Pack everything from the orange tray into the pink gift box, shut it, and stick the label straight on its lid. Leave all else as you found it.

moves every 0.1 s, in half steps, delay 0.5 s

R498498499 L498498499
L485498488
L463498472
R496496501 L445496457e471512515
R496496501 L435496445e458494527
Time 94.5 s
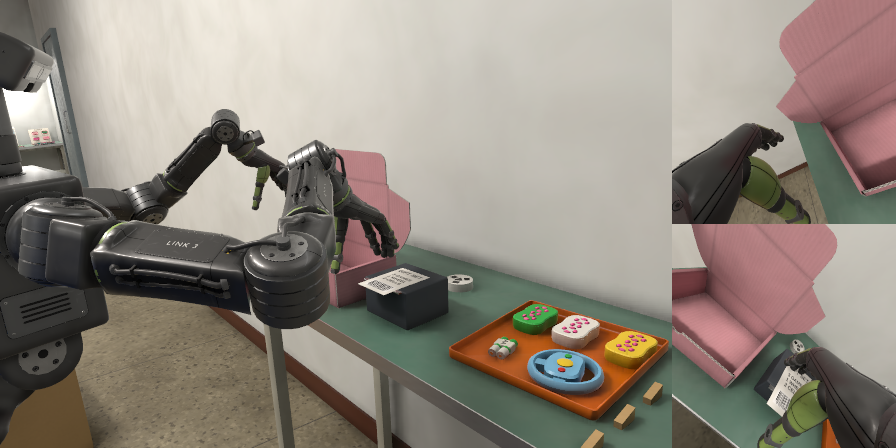C515 R508576475500600500574500567096t515488623i521606624m504606625r487607622l472604602e485548384 L460563559499600500426499433096t515512623i521394624m504394625r487393622l472396602e380558553

L438498448e457478531
L451500459e468478523
L469500474e480486514
L487498489
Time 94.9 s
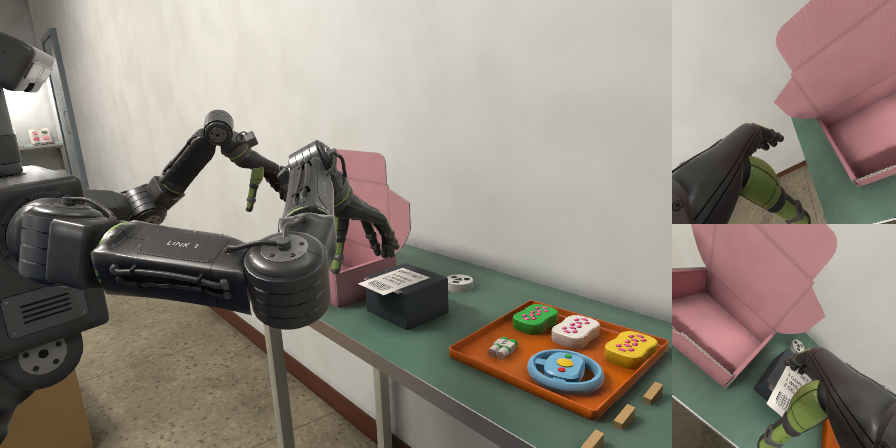C515 R508576475500600500574500567096t515488623i521606624m504606625r487607622l472604602e485548384 L457563556499600500426500433096t515512623i521394624m504394625r487393622l472396602e379559554

hold
hold
hold
hold
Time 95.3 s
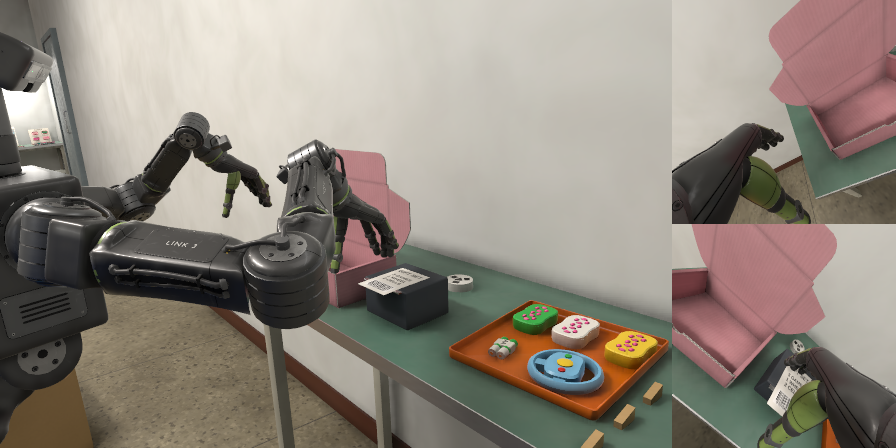C515 R508575475500600500574500567096t515488623i521606624m504606625r487607622l472604602e485548384 L444563545500600500426500433096t515512623i521394624m504394625r487393622l472396602e371557559

hold
L496496501
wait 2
L496498499
R497492501e500494500 L496492499e500496500
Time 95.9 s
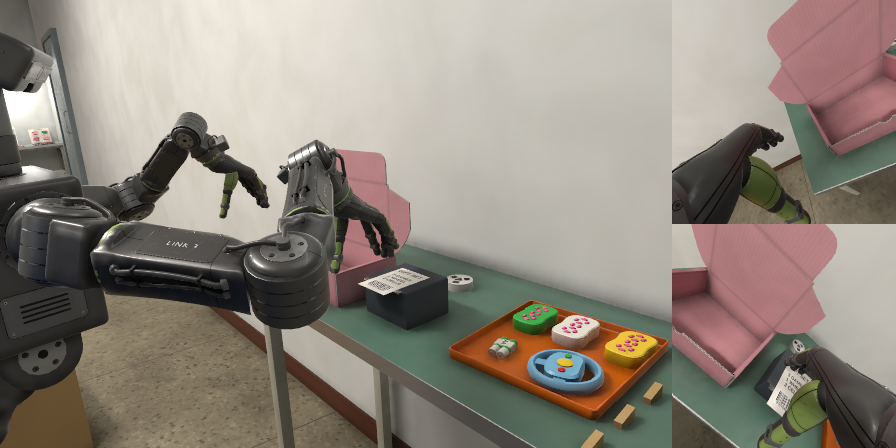C515 R508575475500600500574500567096t515488623i521606624m504606625r487607622l472604602e485548384 L444563544499600500426499433096t515512623i521394624m504394625r487393622l472396602e370556560

R497478501e500480500 L496478501e500482500
R498464499e500468500 L497466501e500468500
R496462499e500464500 L498464499e500464500
R496472499e500472500 L498472499e498472499
R497486501
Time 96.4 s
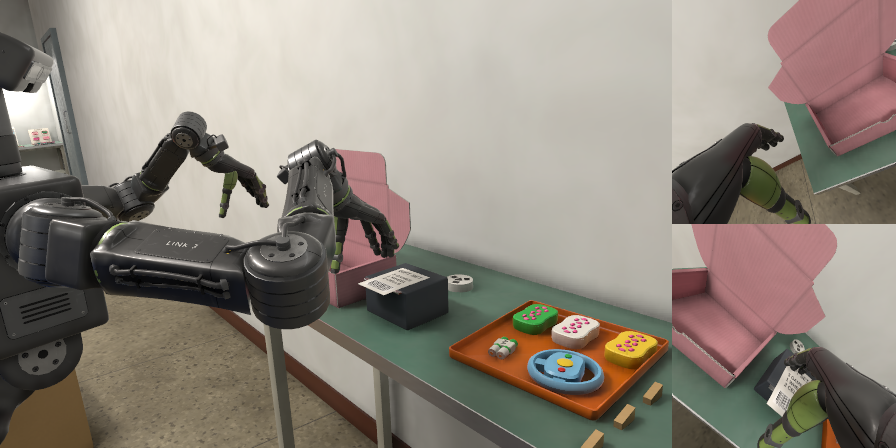C515 R508575475500600500574500567096t515488623i521606624m504606625r487607622l472604602e485548384 L443562544499600500426499433096t515512623i521394624m504394625r487393622l472396602e370556560

hold
hold
hold
hold
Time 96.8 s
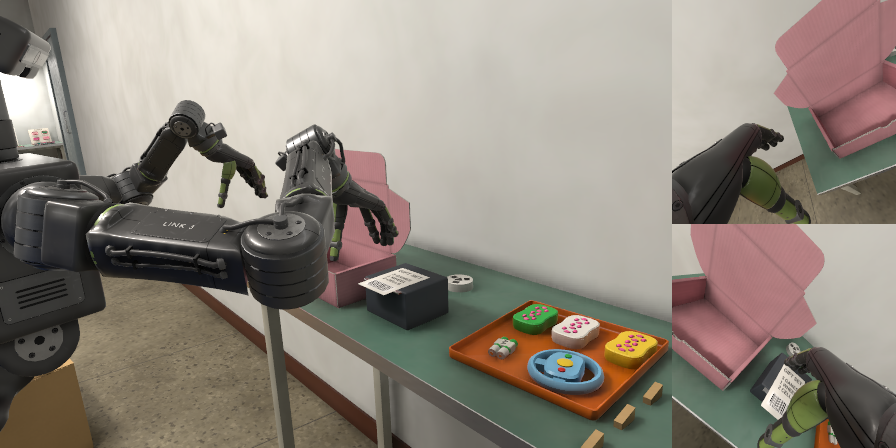C515 R508569475500600500574500567096t515488623i521606624m504606625r487607622l472604602e485542384 L443556544499600500426499433096t515512623i521394624m504394625r487393622l472396602e370550560

B501499499
B507494496
B514486492
B517484491
B512489494
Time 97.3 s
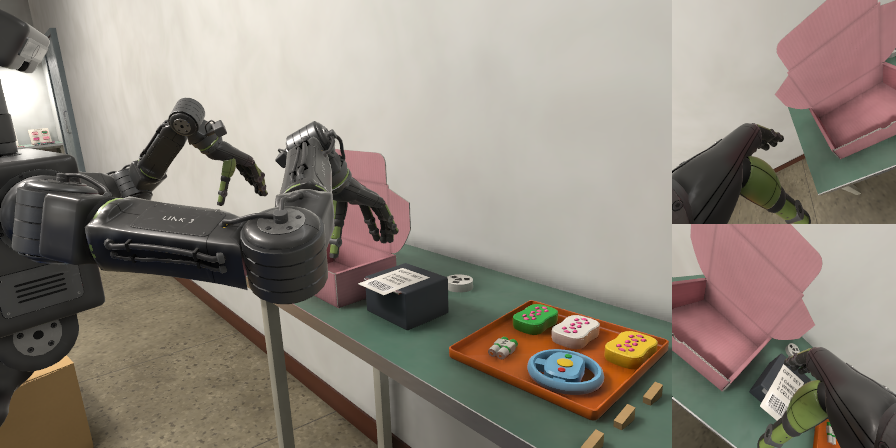C515 R508568475500600500574500567096t515488623i521606624m504606625r487607622l472604602e485540384 L443555544499600500426499433096t515512623i521394624m504394625r487393622l472396602e370548560

hold
hold
B500500499
B502499498
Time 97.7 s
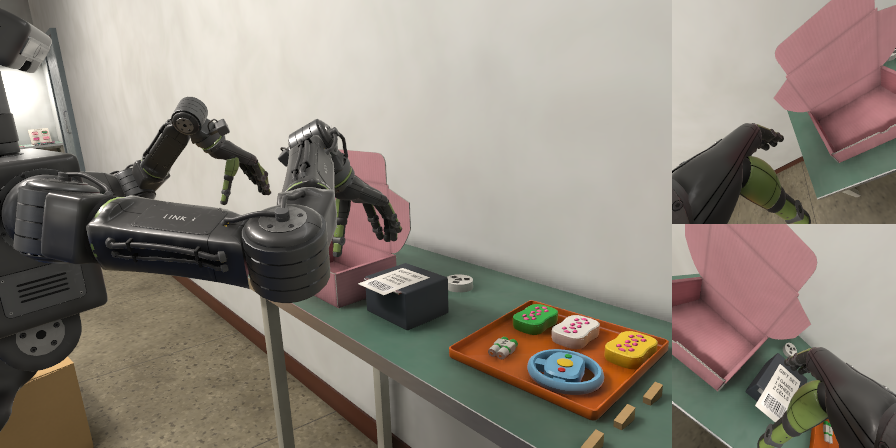C515 R511567473500600500575500566096t515488623i521606624m504606625r487607622l472604602e488540383 L447555544500600500425500434096t515512623i521394624m504394625r487393622l472396602e375548560

B503497498
B504496498
B505495498
B505495497
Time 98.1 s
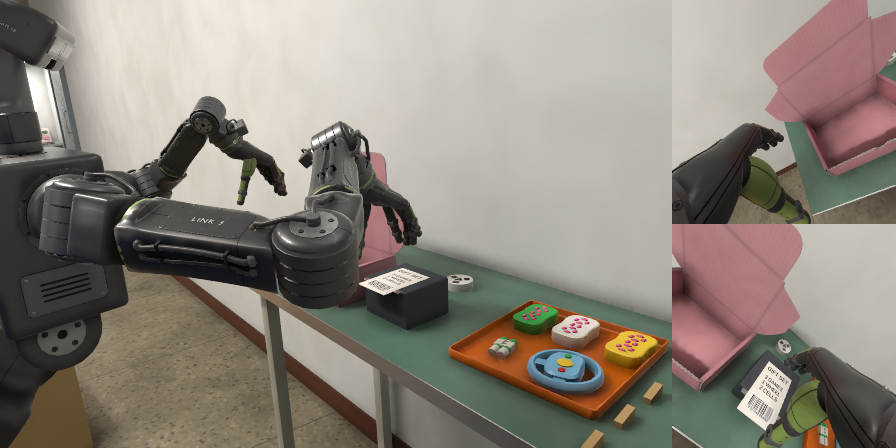C515 R517568471500600500576500565096t515488623i521606624m504606625r487607622l472604602e492540381 L454555542499600500424499435096t515512623i521394624m504394625r487393622l472396602e380548560

L494496500 B506495497
B506495497
B506494496
B507493496
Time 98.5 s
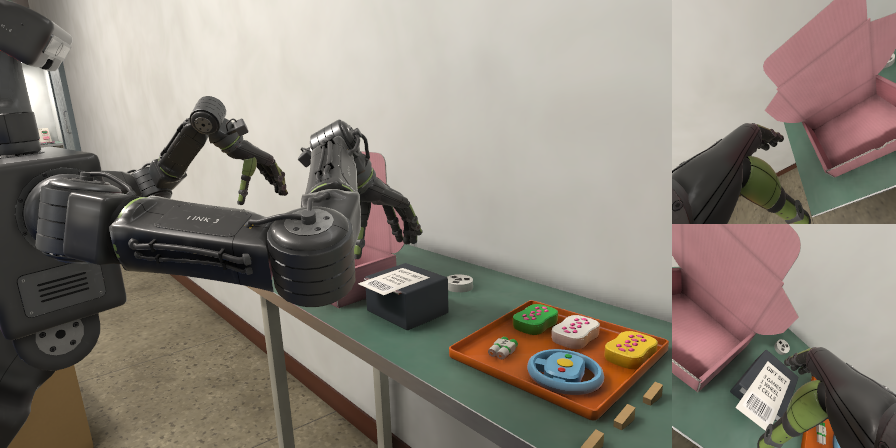C515 R519568471500600500576500565096t515488623i521606624m504606625r487607622l472604602e493540381 L456555542499600500424499435096t515512623i521394624m504394625r487393622l472396602e383548559

B508493496
B507493496
B507493496
B508493496
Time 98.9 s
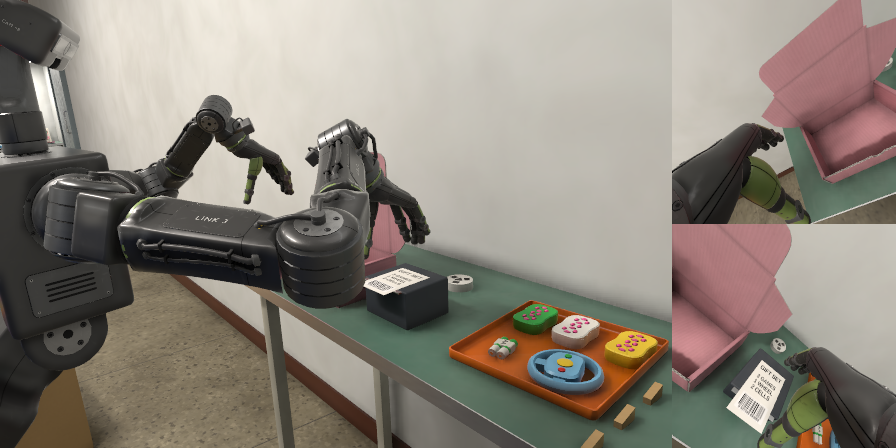C515 R522568469500600500577500564096t515488623i521606624m504606625r487607622l472604602e496540379 L460555541499600500423499436096t515512623i521394624m504394625r487393622l472396602e387548559

B508493495
B508493495
B508493496
B507493496
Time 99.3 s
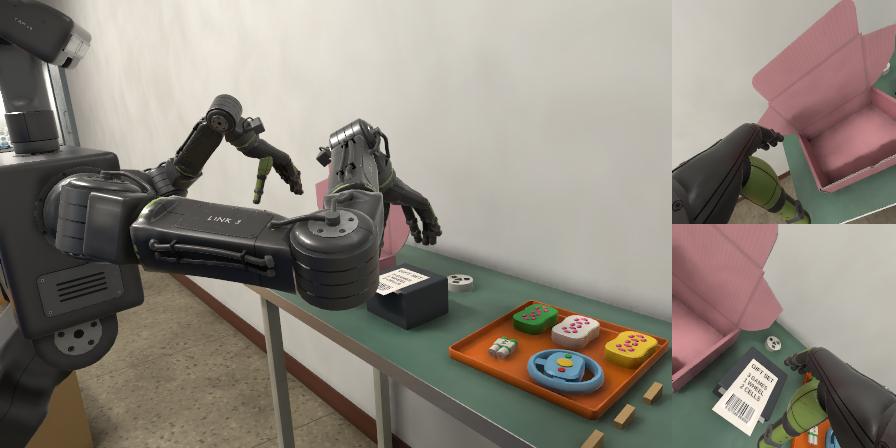C515 R527568467500600500578500563096t515488623i521606624m504606625r487607622l472604602e499540378 L466555540499600500422499437096t515512623i521394624m504394625r487393622l472396602e393548559

B507493496
B507494496
B506494497
B505494497
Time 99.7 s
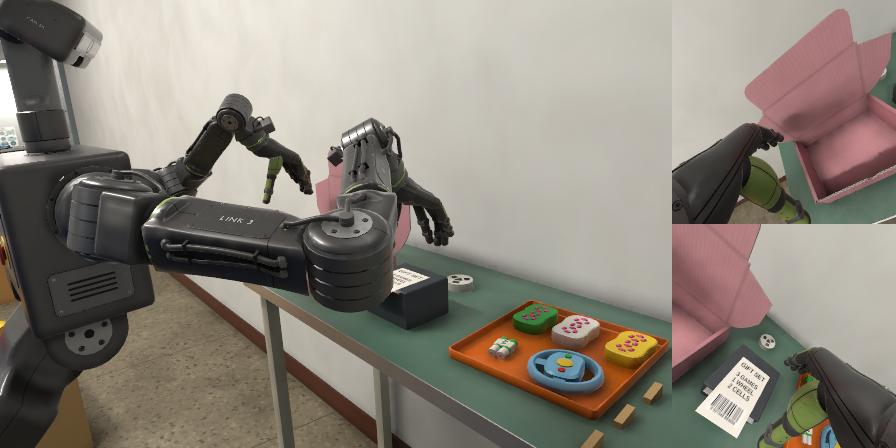C515 R531568465500600500578500562096t515488623i521606624m504606625r487607622l472604602e503540376 L471555538499600500422499438096t515512623i521394624m504394625r487393622l472396602e399548558

B505495497
B505496497
B504496498
B504497498
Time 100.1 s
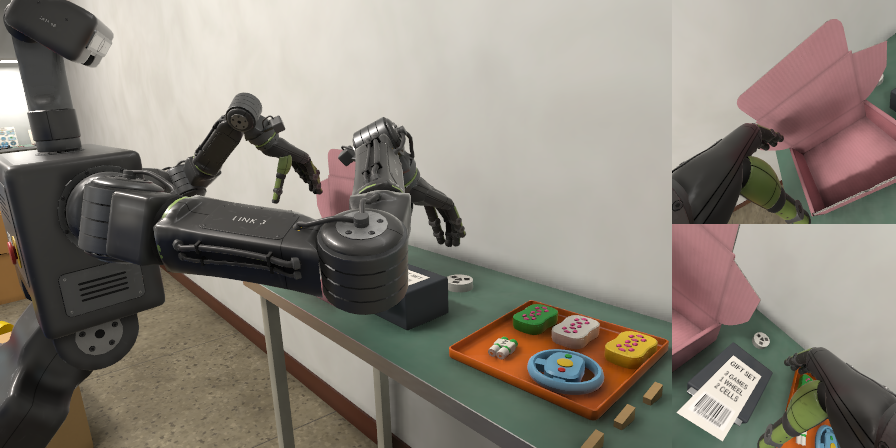C515 R536568463500600500579500561096t515488623i521606624m504606625r487607622l472604602e506540374 L477555537499600500421499439096t515512623i521394624m504394625r487393622l472396602e405548558

B503498498
B502498499
hold
hold
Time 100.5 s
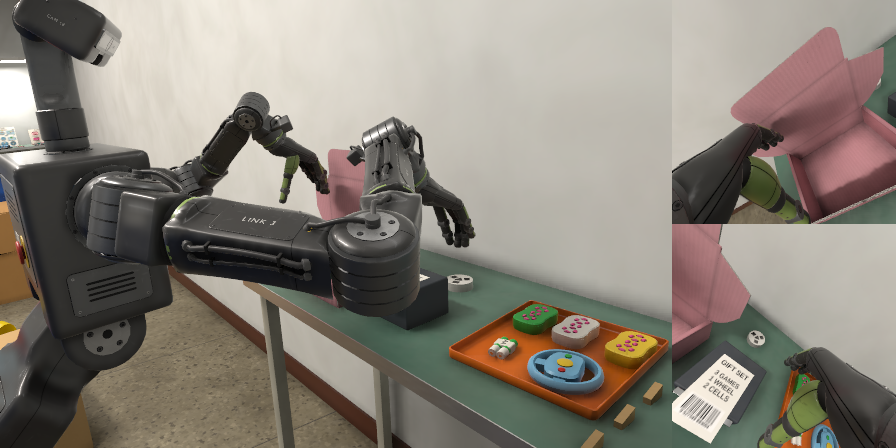C515 R540568461500600500580500560096t515488623i521606624m504606625r487607622l472604602e509540372 L481555535499600500420499440096t515512623i521394624m504394625r487393622l472396602e409548557

hold
B501499499
hold
B502499499
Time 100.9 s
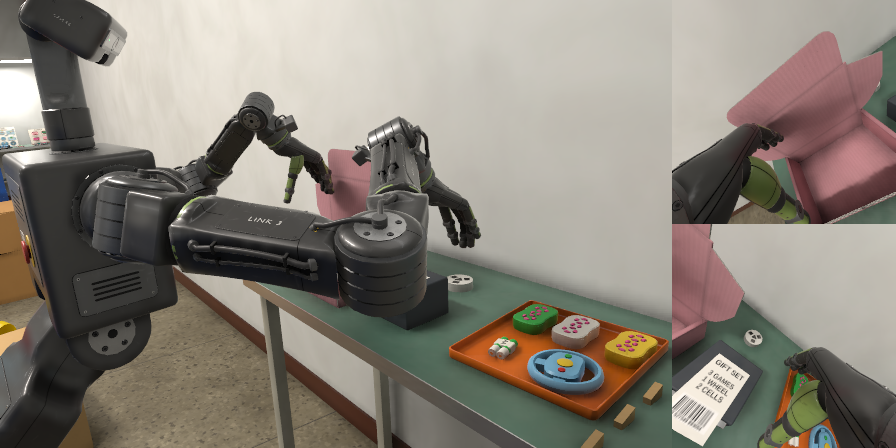C515 R542568460500600500580500560096t515488623i521606624m504606625r487607622l472604602e510540372 L484555535499600500420499440096t515512623i521394624m504394625r487393622l472396602e412548557

B502499499
B502498499
B502497499
B503497498
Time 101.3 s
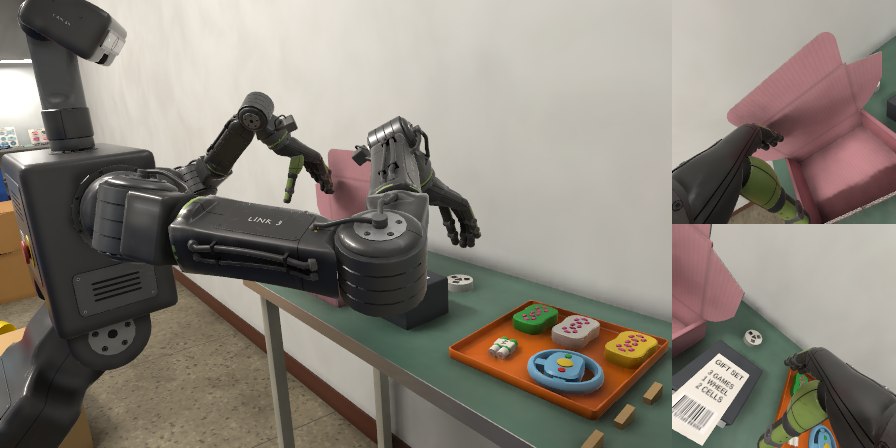C515 R542568460500600500580500560096t515488623i521606624m504606625r487607622l472604602e511540372 L484555535499600500420499440096t515512623i521394624m504394625r487393622l472396602e412548557

B503497498
B503497498
B503497498
B504497498
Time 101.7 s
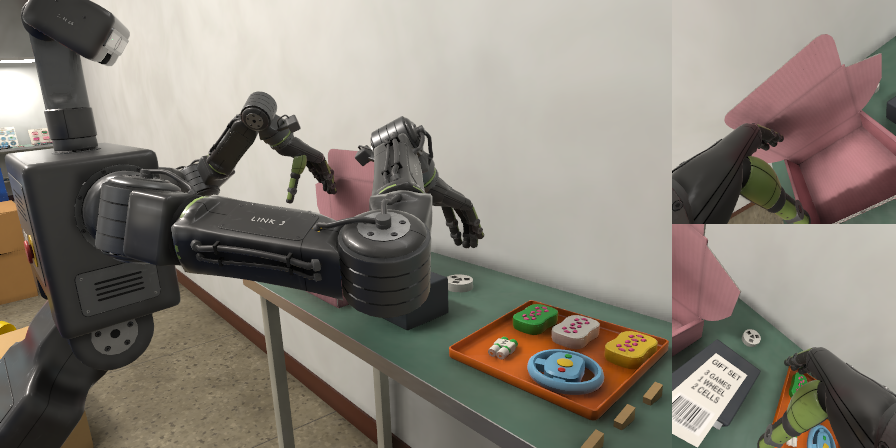C515 R543568459500600500580500560096t515488623i521606624m504606625r487607622l472604602e511540371 L485555535499600500420499440096t515512623i521394624m504394625r487393622l472396602e413548557

B504497498
B504497498
B504496498
B504496498
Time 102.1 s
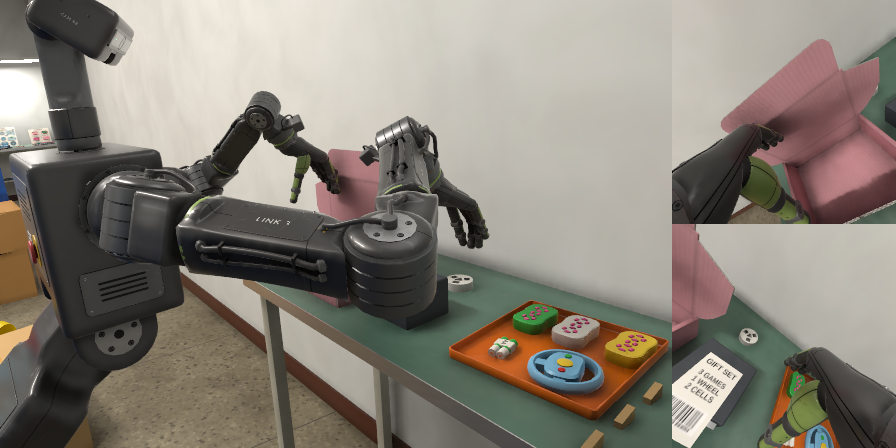C515 R545568458500600500581500559096t515488623i521606624m504606625r487607622l472604602e513540370 L488555534499600500419499441096t515512623i521394624m504394625r487393622l472396602e416548556

B504496498
B503497498
B503497498
B503497498
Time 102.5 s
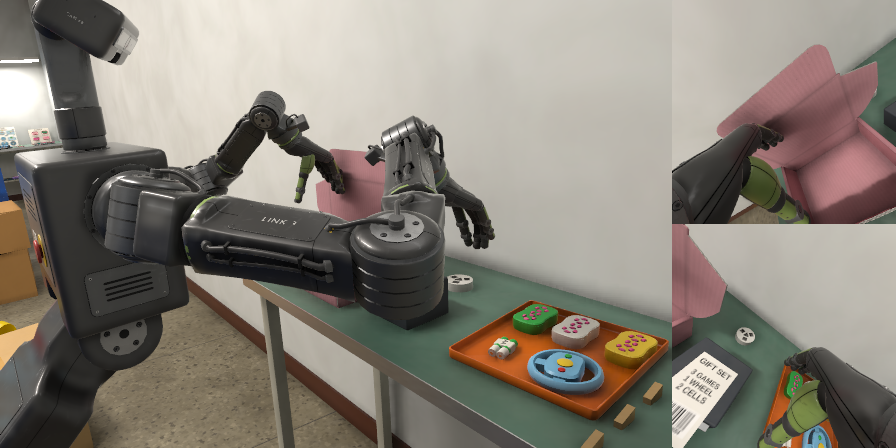C515 R547568457500600500581500559096t515488623i521606624m504606625r487607622l472604602e515540370 L490555533499600500419499441096t515512623i521394624m504394625r487393622l472396602e419548556

B504497498
B503497498
B503497498
B503498499
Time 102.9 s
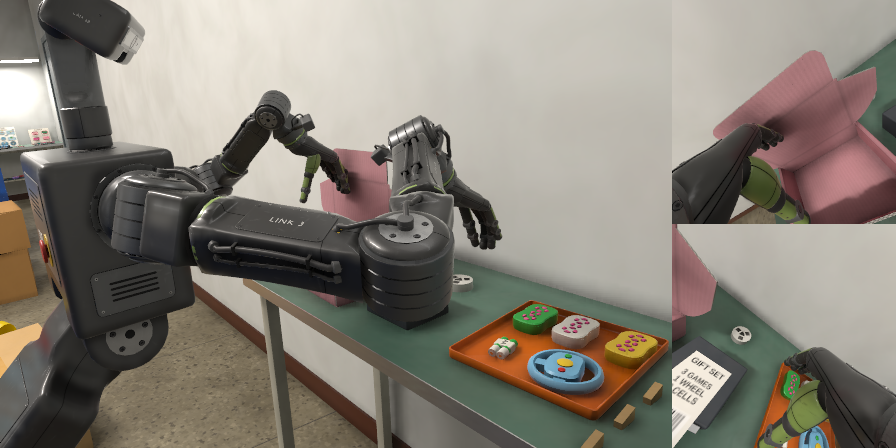C515 R550568456500600500581500558096t515488623i521606624m504606625r487607622l472604602e516540368 L493555532499600500419499442096t515512623i521394624m504394625r487393622l472396602e422548556

B502498499
B501498499
B501499499
hold
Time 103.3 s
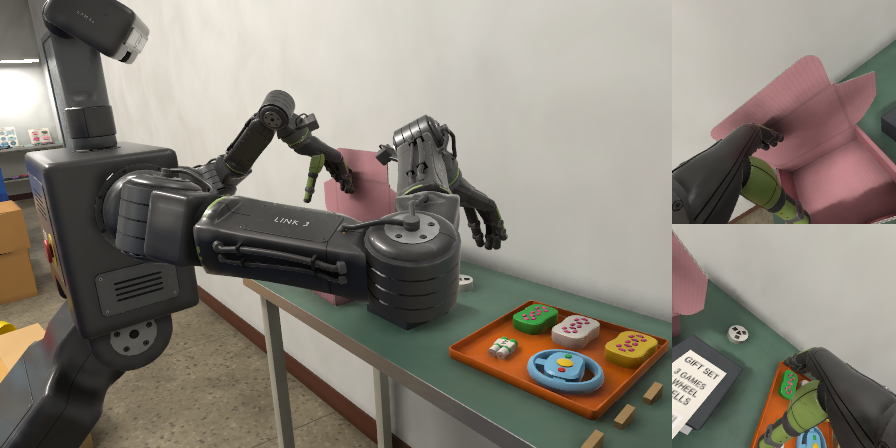C515 R552568455500600500582500558096t515488623i521606624m504606625r487607622l472604602e518540368 L496555531499600500418499442096t515512623i521394624m504394625r487393622l472396602e424548555

B501499500
hold
hold
hold
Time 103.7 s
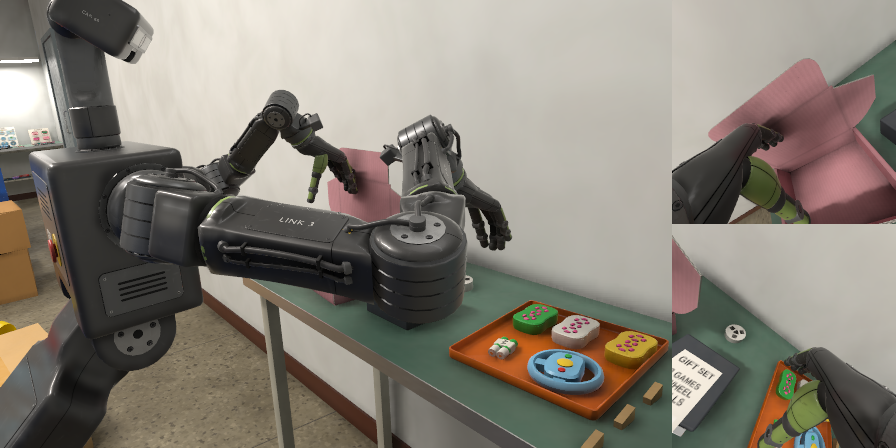C515 R553568454500600500582500557096t515488623i521606624m504606625r487607622l472604602e519540367 L497555531499600500418499443096t515512623i521394624m504394625r487393622l472396602e426548555

hold
hold
Rt500497499i500504498m500501499
Rt499490495i500511494m500508496r500504498l500502499
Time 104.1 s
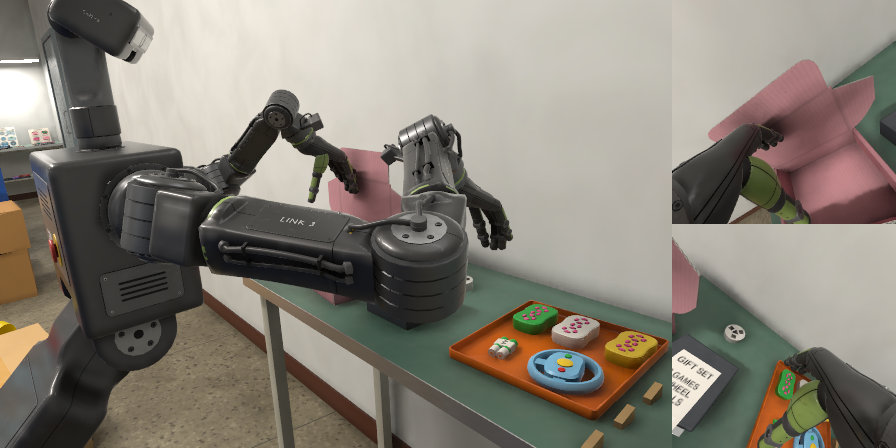C515 R554568454500600500582500557096t515488623i521606624m504606625r487607622l472604602e519540367 L498555531499600500418499443096t515512623i521394624m504394625r487393622l472396602e427548555

Rt499483490i500519487m500516490r500511494l499507495
Rt501480486i500521485m500517488r500519487l499513490
Rt502485488m500516487r500519486l499515487
Rt500492492i500508492m500509492l498514486
Rm500506496r500506494
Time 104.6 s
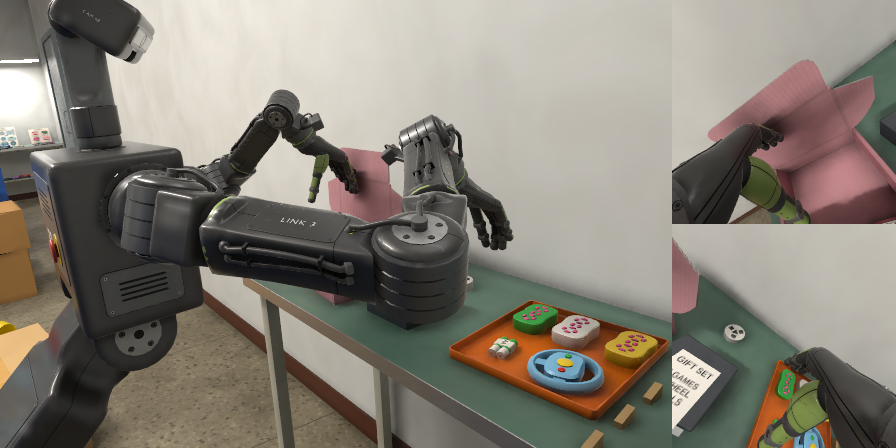C515 R554568454500600500582500557096t515487623i521606624m504607625r487607622l472604602e519540367 L498555531499600500418499443096t515512623i521394624m504394625r487393622l472396602e427548555

hold
R498498498t500503503i500495504m500496504r500495505l502495505 L494498501t500496501i500504501m500505500r500505500l500503502
R512504476500508500500t501511509i500488510m500487510r500489510l502488511 L471498500t500489501i500512501m500512500r500512500l500509505e478490515
R528512451500520500500t500512509m500487510r500488509 L446500504i500514501m500512500r500512500e449474535
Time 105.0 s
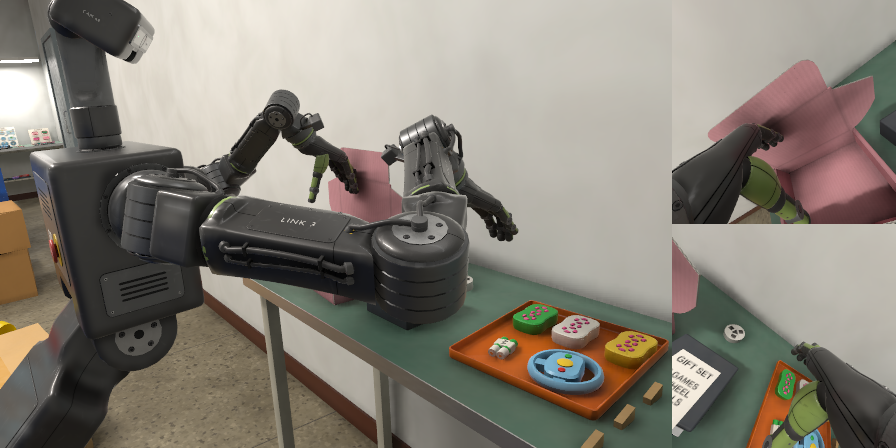C515 R554568454500600500582500557096t516465608i521627609m504627611r487627608l471618591e519540367 L498555531499600500418499443096t515512623i521394624m504394625r487393622l472396602e427548555

R538518431500528500500t500510508i500489509m500487509r500487508l500495504 L430502527503500497500t500487500i500512500m500512500r500512500l501509504e420466545
R545522420500530500500t500506504i500495503m500494503r500494504 L428504553503498497500t500488500i500511500m500512500r500512500l501510503e394462550
R550522417500532498500t500504503i500494504m500496503r500496503 L438504574501498496500t500487500i500511500m500512500r500512500l501510502e386466542
R550524415498532500500t500504502m500498501 L446508582501498496500t500496500i500501500m500501500r500506500l500506501e393488527
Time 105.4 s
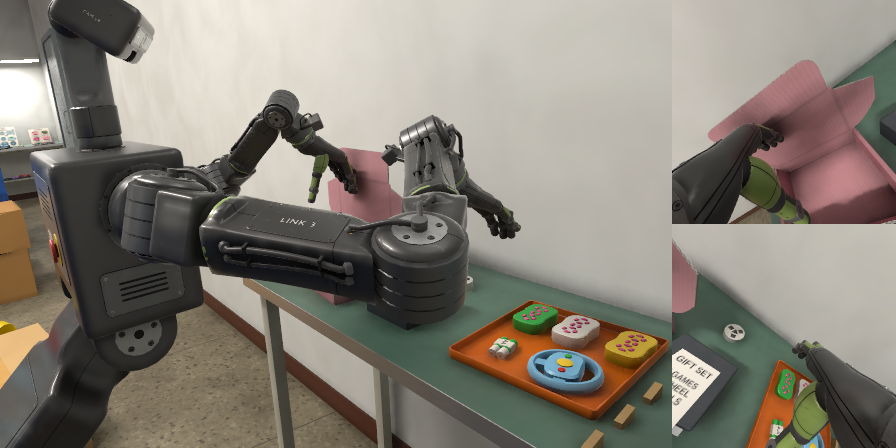C515 R554568453500600500582500557096t515465608i521627609m504628611r487628608l471618591e519540367 L497555531499600500418499443096t515510624i521397625m504397625r488396622l472397603e427548555

R550524415498532500500t500501501i500498501m500499500 L452508585503498497500t500487500i500505500m500502500r500505500l500505500
R548524417500532500500t500505501i500493503m500496501 L452508585503498495500t500499500i500501500r500503500
R541518429500528498500t500499499i500499500m500500501 L452508585503498495500t500488499i500508499m500506499l500503500
R529514445500522498500t500501501i500501500l499503498 L451508587503498495500t500501500i500502500m500503500
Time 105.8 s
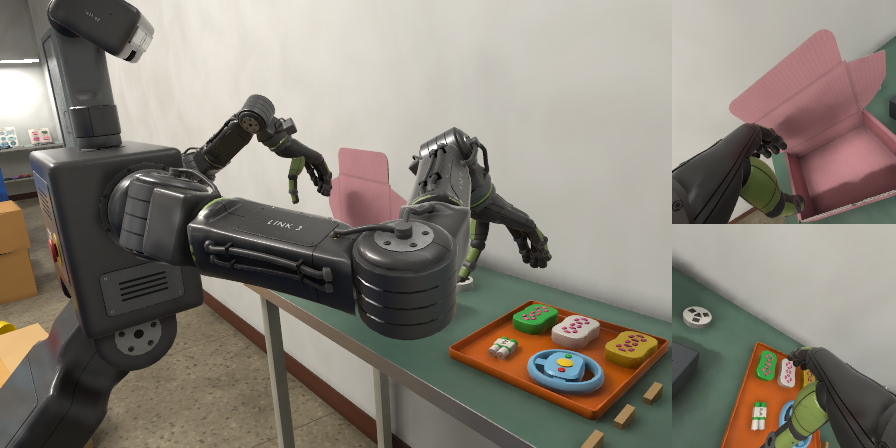C515 R564573437500600501592500538096t515478618i521615619m504614621r487615617l473608600e515540358 L483556539501600502419502442065t515494624i521414626m504413625r488413622l473411609e410541564

R515506471t500499500m500502500 L459510589503498495500t500494500i500504500
L467512591506498493500t500504500i500499500m500501500
R500498502498500500500l500500499 L479516594506496493500i500499500
R498498502 L489518592506496493500
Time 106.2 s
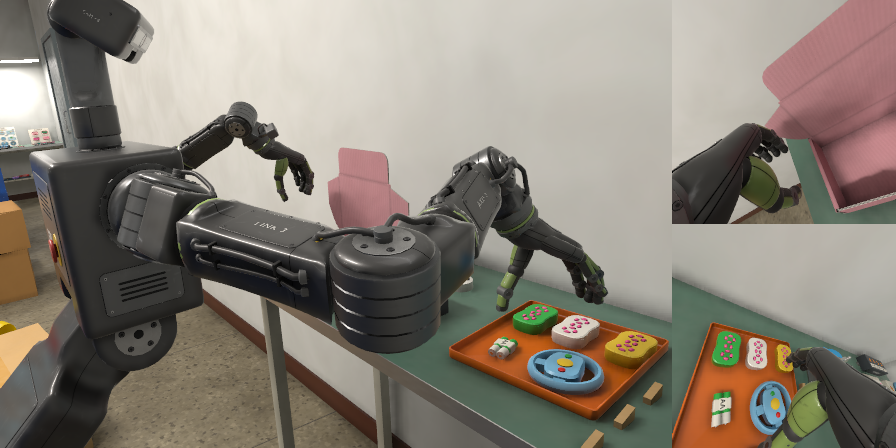C515 R575579419500600500599500515096t515482620i521609622m504611622r487613618l473608600e510539351 L473558557505600504420506441052t515485624i521419626m504417625r488419622l473418609e387540568

L499518576506496493500t500502500
L502514554506498493500
Rl499502499 L502508529
hold
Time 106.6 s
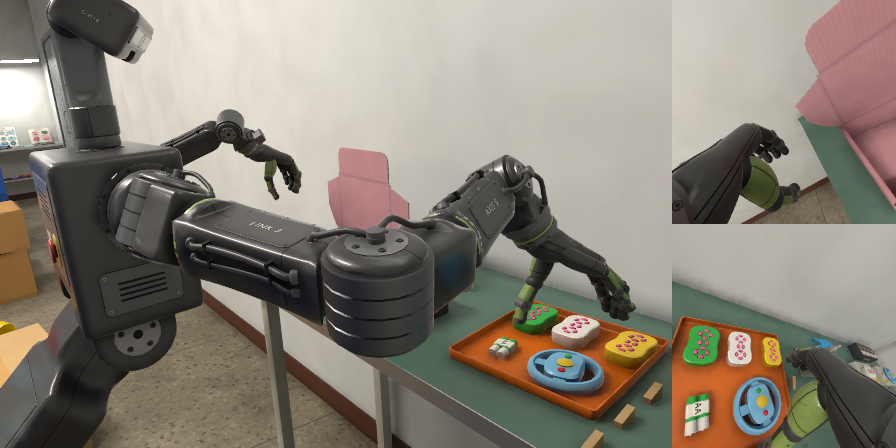C515 R578580413500600500600500508096t515482620i521612621m504613622r487613618l472611598e508538349 L465561577509599507421511440046t515482624i521422625m504420625r488420622l473418609e370540567

hold
Rl500502499
hold
hold
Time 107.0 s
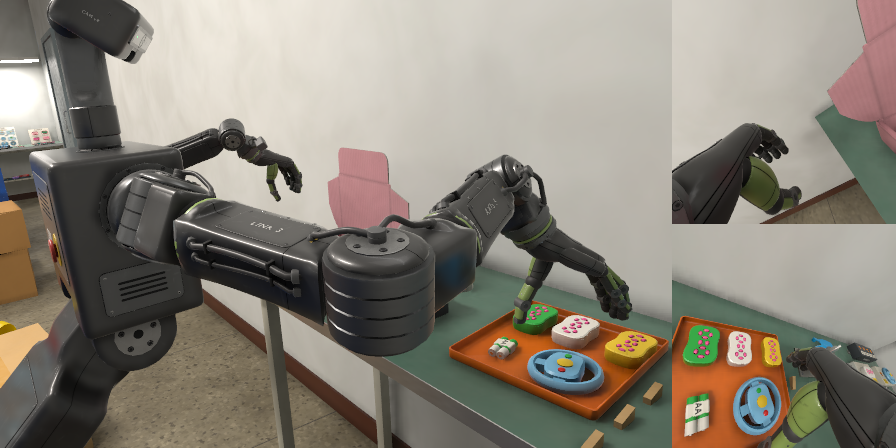C515 R578580413500600500600500508096t515482620i521612621m504613622r487613618l473607600e508538349 L465565593513599510423517439050t515485624i521421625m504420625r488420622l473418609e366541566

R498496500
R496494499 L500498498
hold
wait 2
R502528500
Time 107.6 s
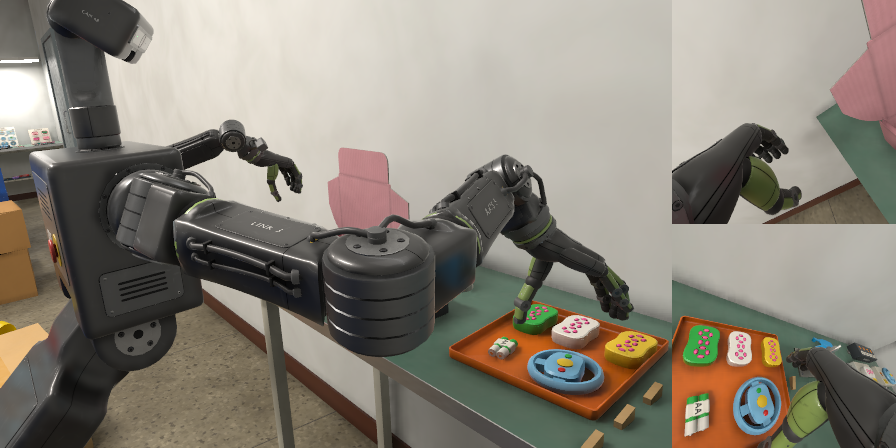C515 R578580413500600500600500508096t515482620i521612621m504613622r487613618l472609599e508538349 L465565593514599511423517439050t515485624i521421625m504420625r488420622l473418609e366541566

R504556501502502500500
R502566500
R502560498
R500554498
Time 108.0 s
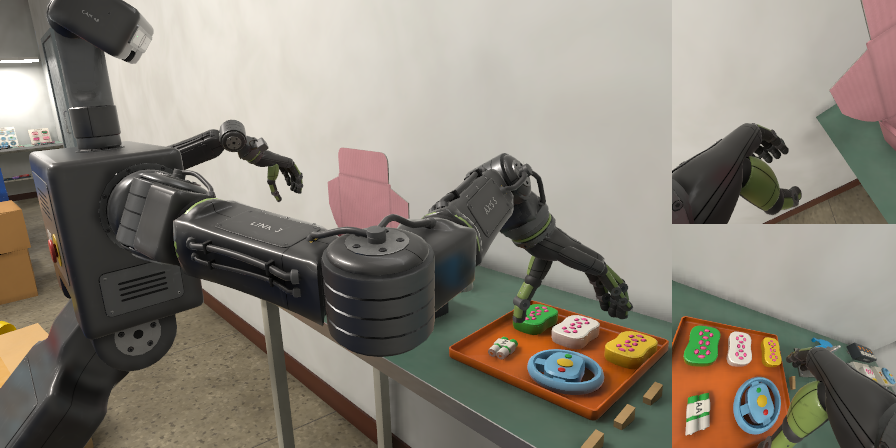C515 R578580413500600500600500508096t515482620i521612621m504613622r487613618l472609599e508538349 L465565593513599511423517439050t515485624i521421625m504420625r488420622l473418609e366541566

R498546500
R498538500
R498534500
R498520500
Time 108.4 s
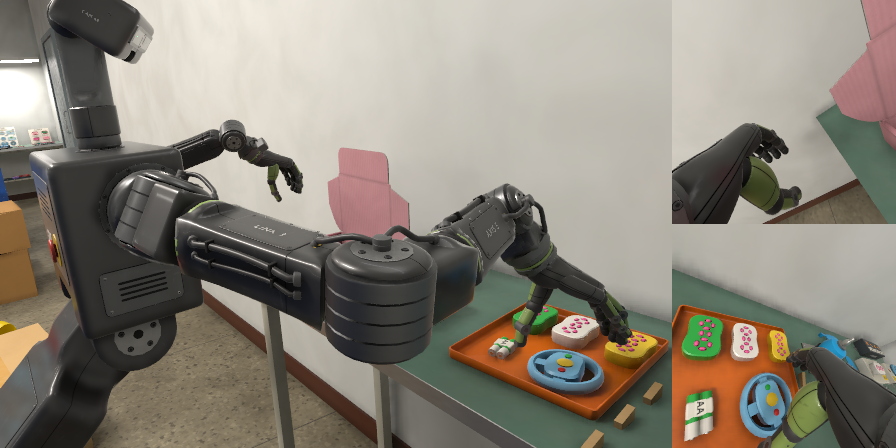C515 R579592414500600501600500507096t515482620i521612621m504613622r487613618l472609599e508540349 L465565593514599511423517439050t515485624i521421625m504420625r488420622l473418609e366541566

hold
R498506498m500499500
hold
R498504500t500504502i500493503m500494503r500495503l500492505
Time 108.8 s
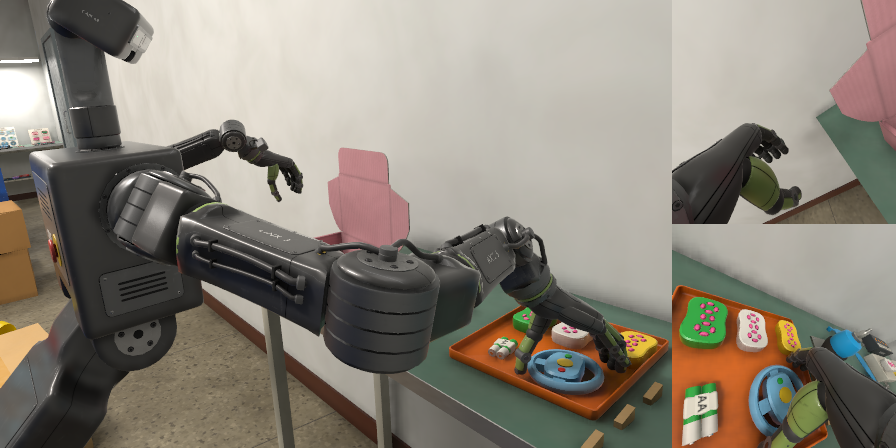C515 R579601414500600501600500507096t515482620i521612621m504613622r487613618l472609599e508543350 L465565593514599511423517439050t515485624i521421625m504420625r488420622l473418609e366541566

R498494500t500505503m500495503
R498486500499500504500i500494503r500495503
R498488498t500504502i500497502m500494502r500495501l500496502
Rt500505502i500497501m500495501r500494501l500496502
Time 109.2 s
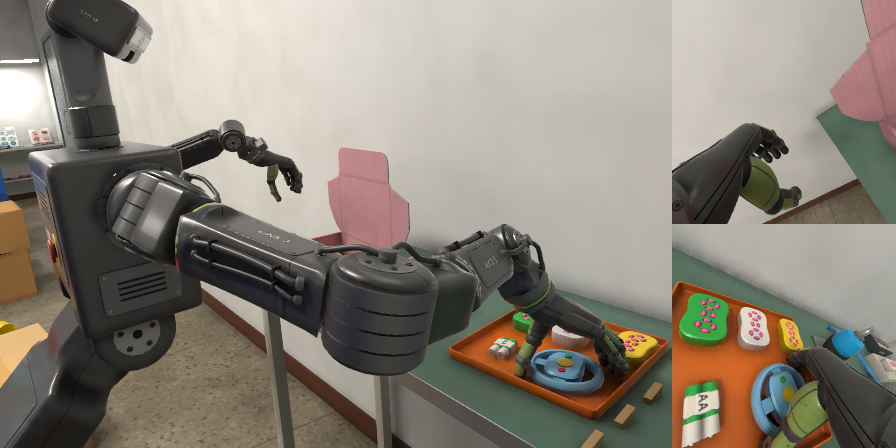C515 R579603414501600501600499507096t515482620i521612621m504613621r487613618l472609599e508544350 L465565593514598511423517439050t515485624i521421625m504420625r488420622l473418609e366541566

Rt500505502i500496501m500495501l500495502
Rt500501500i500501499m500494500r500494500l500495502
Rt500501500m500494500l500497501
R498498500m500495500r500495500l500492502
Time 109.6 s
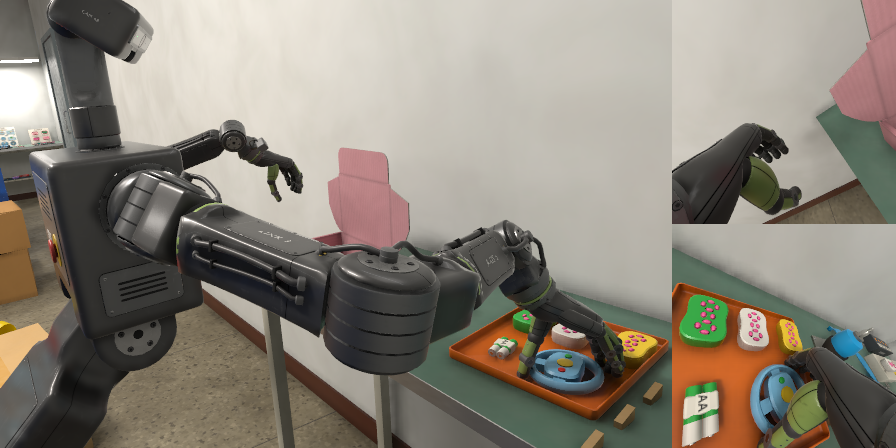C515 R579602414500600500600500507096t515486622i521606624m504609624r488608621l473600605e508544350 L465565593513599511423517439050t515485624i521421625m504420625r488420622l473418609e366541566

Rm500494500r500495500l500491501
Rt500511503i500499500m500499500r500497500l500501500
Rt500520504i500496501m500497500r500499500l500510497
Rt500529505i500492502m500495501
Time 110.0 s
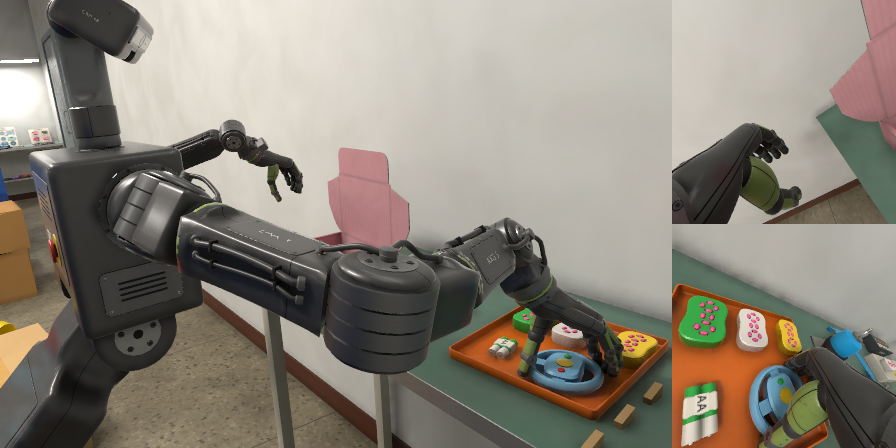C515 R579601414500600500600500507096t515486622i521603625m504602625r488601622l473593608e508543350 L465565593514599511423517439050t515485624i521421625m504420625r488420622l473418609e366541566

R498492500t501530505i500490503m500493501l500505498
R498466500t501528504i499489503m500492501r500499500
R498436500m501490501r500495501
R495410503t500525503i499487503m501489500
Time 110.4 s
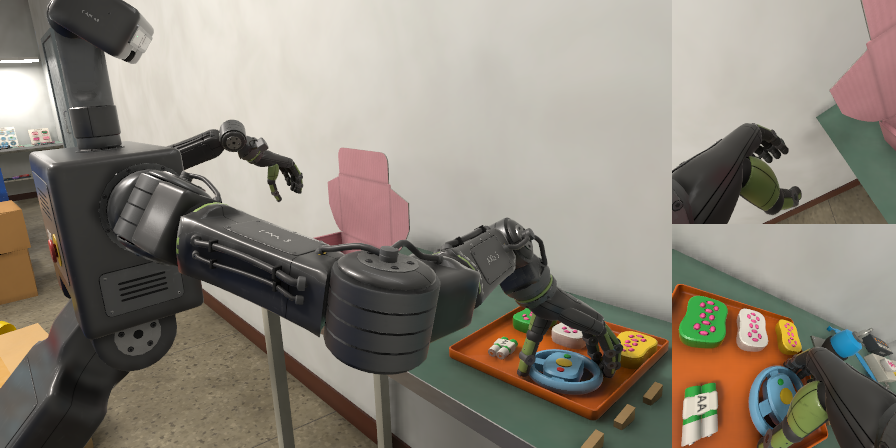C515 R579601414500600500600500507096t515486622i521602625m504599625r488596621l472589609e508543350 L465565593514599511423517439050t515485624i521421625m504420625r488420622l473418609e366541566

R488402509e504478501
R469412528500502500500e510480509
R450434548t499527503i500489502m500492500r500498500 L498498500
R436462563500502500500
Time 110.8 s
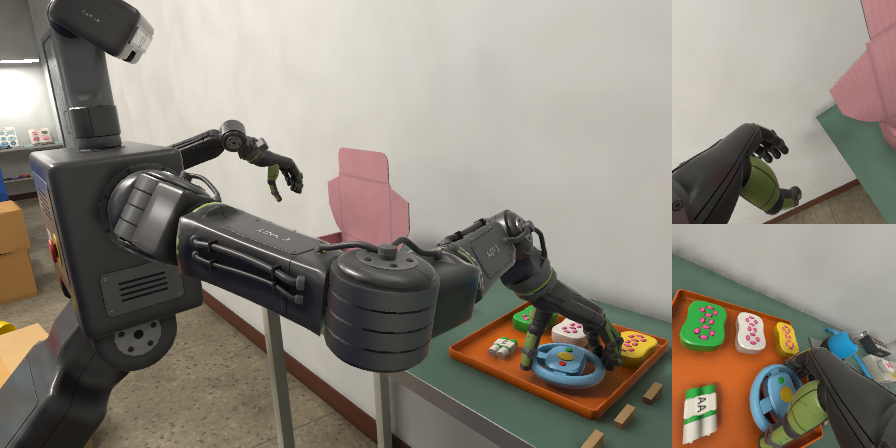C515 R579599414500600500600500507096t515490624i521603625m504601625r488597621l472597606e508543350 L465565593513599511423517439050t515485624i521421625m504420625r488420622l473418609e366541566

R430484572500504500500 L498496500
R427496576
R428498574500504500500
R426500573500504502500
